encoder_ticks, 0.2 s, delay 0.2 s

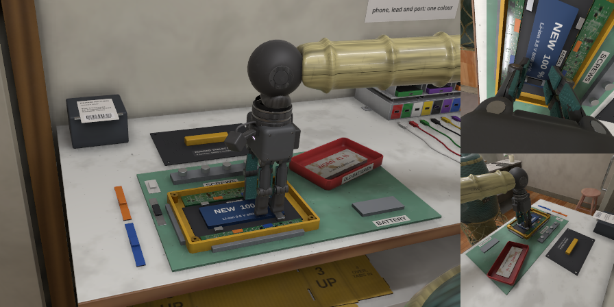R joints 111 35 81 114 -73 -86 -14, 632 -32 40, 0 0 -100, 100 1 0, 39. Torso joints 393. Camera -30 285 513, 82 -31 -47, -33 -94 5
3308,2449,2969,3344,1215,1071,1894,39,393

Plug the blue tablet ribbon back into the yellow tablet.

3320,2444,2973,3338,1230,1065,1893,34,393
